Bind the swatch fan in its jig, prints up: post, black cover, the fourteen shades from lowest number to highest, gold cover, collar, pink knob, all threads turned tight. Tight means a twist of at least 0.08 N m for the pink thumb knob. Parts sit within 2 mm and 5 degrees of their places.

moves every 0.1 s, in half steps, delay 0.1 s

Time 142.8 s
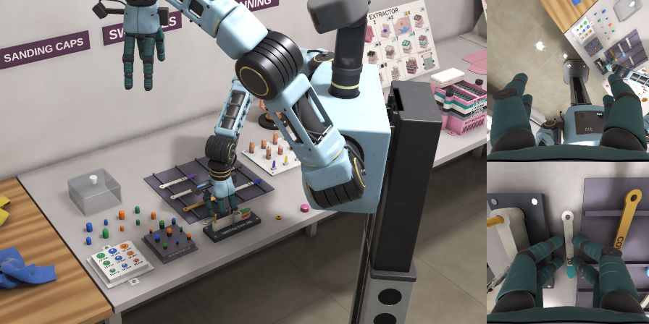C533 R490787625500600500441500581011t518486631i519513631m481512630r481486631e520690682 L455634541500600500508500600112t519566631i519434631m481434631r481566631e514617509

Rt500505500r500505500
Rt500505500i500495500m500495500r500505500
Rt500501500i500495500m500495500r500505500
Ri500495500m500495500
Rt500511495i500485493m500485493r500515493
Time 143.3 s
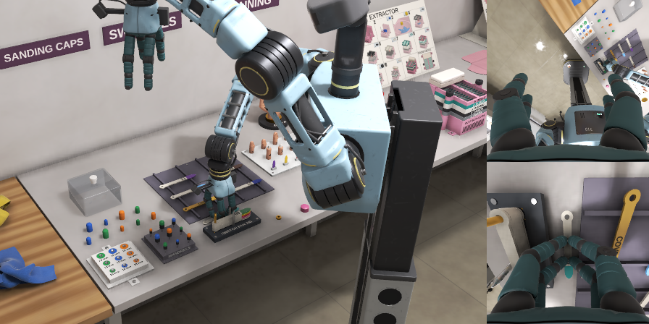C533 R490787626500600500441500581000t518492631i519507631m481508631r481493631e520690682 L455634541500600500508500600112t519566631i519434631m481434631r481566631e514617509

Rt500521488i500472481m500472481r500529481
Rt500528482i500464470m500463470r500537470
hold
Rt500526483m500464471
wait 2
R502498499
R502496499
R502492499
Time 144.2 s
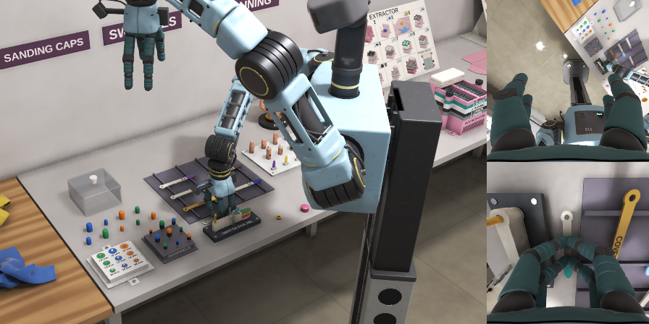C533 R490787626500600500441500581000t519494631i519505631m481505631r481494631e520690682 L455634541500600500508500600112t519566631i519434631m481434631r481566631e514617509

R502488499
R501484497
R501482497
R502478499
R502478499
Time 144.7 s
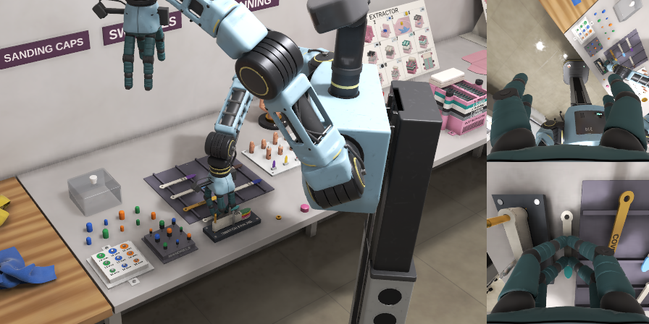C533 R490784625500600500441500581000t519494631i519505631m481505631r481494631e520689682 L455634541500600500508500600112t519566631i519434631m481434631r481566631e514617509

R502480499
R502484499
hold
hold
hold
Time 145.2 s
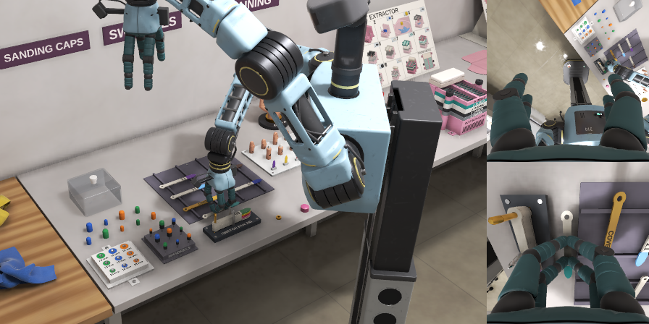C533 R490781626500600500441500581000t519494631i519505631m481505631r481494631e521687683 L455634541500600500508500600112t519566631i519434631m481434631r481566631e514617509

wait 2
R504488498
R504472498
R501448497498500496500
R500428496498500492500
R508418480498500483500
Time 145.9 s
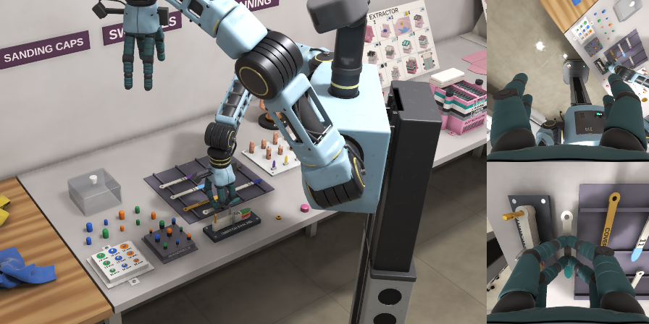C533 R490776626501600500442501581000t519494631i519505631m481505631r481494631e522686684 L455634541500600500508500600112t519566631i519434631m481434631r481566631e514617509

R518422461497500477500
R527448445497500472500
R531476438496500475500
R528496447497500481500e457502466
R521504459e468502474
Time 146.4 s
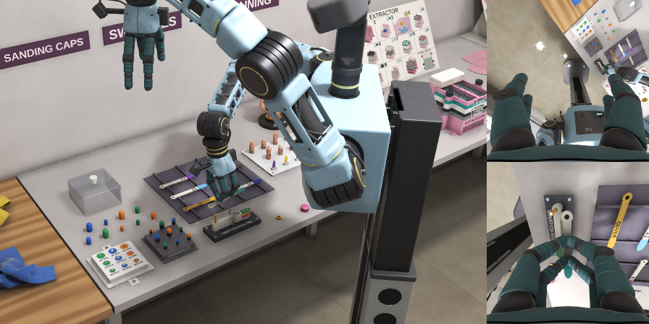C533 R494765617516599497442512581000t519494631i519505631m481505631r481494631e519682682 L455634541500600500508500600112t519566631i519434631m481434631r481566631e514617509

R515504476e483504484
Re491502491
hold
hold
hold
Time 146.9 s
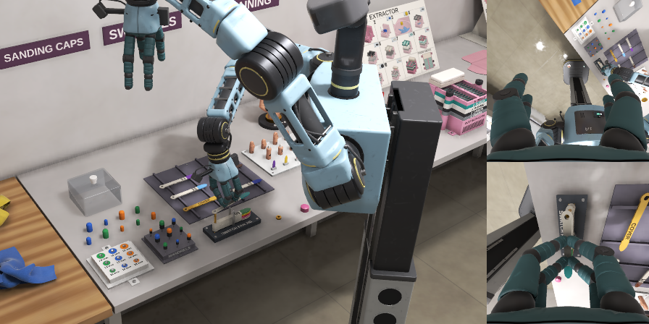C533 R496765613519598497443514581000t519494631i519505631m481505631r481494631e515683679 L455634541500600500508500600112t519566631i519434631m481434631r481566631e514617509

hold
R504502498502502499500
R506504499502504499500
R506508499
R504508500
hold
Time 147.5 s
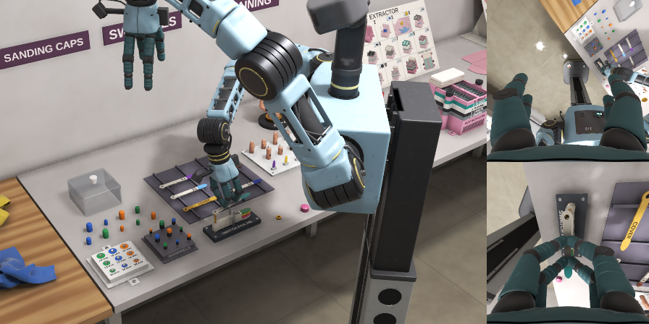C533 R497766613520598497444514582000t519494631i519505631m481505631r481494631e515683679 L455634541500600500508500600112t519566631i519434631m481434631r481566631e514617510

R504506498
hold
hold
hold
hold
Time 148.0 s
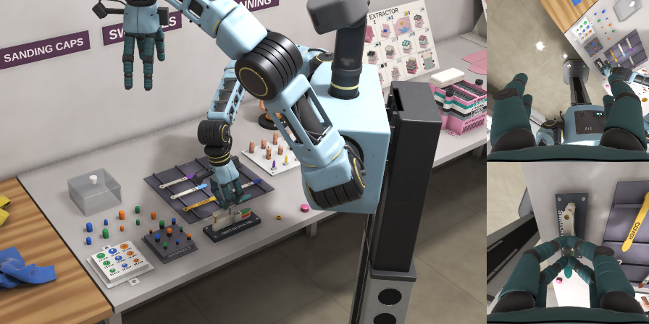C533 R497767613520598497444514582000t519494631i519505631m481505631r481494631e514684679 L455634541500600500508500600112t519566631i519434631m481434631r481566631e514617510

R499502498500504500500
R498506496502508499500
R498510496
R501516497501504502500
R504524500502500512500
R509532500503496523500
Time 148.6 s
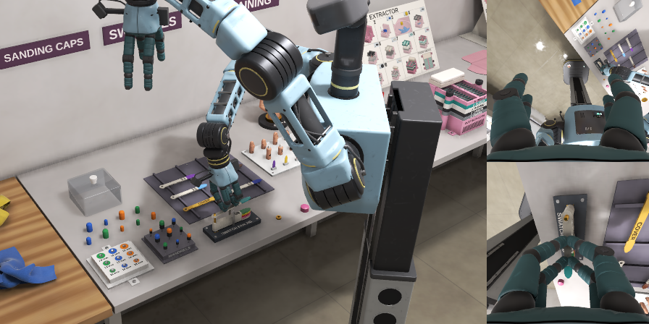C533 R496769613520598497447513584000t519494631i519505631m481505631r481494631e514684678 L455634541500600500508500600112t519566631i519434631m481434631r481566631e514617510

R512534501505494531500
R513532500503494532500
R510522497501496524500
hold
hold
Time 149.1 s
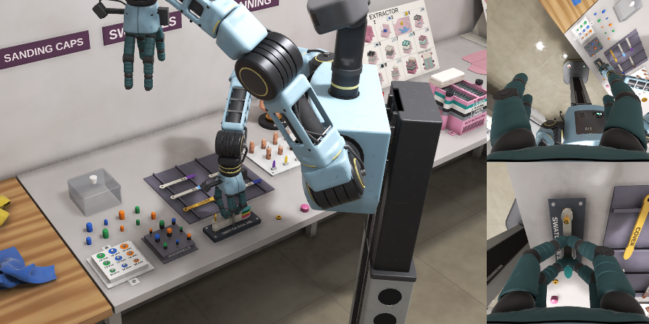C533 R498776613501600500443501582000t519494631i519505631m481505631r481494631e515687679 L455634541500600500508500600112t519566631i519434631m481434631r481566631e514617510

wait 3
Rt500523486i500468475m500468475r500533475
R502498499t500508494i500486489m500486489r500515489
Rt500489500i500510499m500509499r500491499
Rt500482501i500519501m500518501r500482501
Rm500518502r500482502
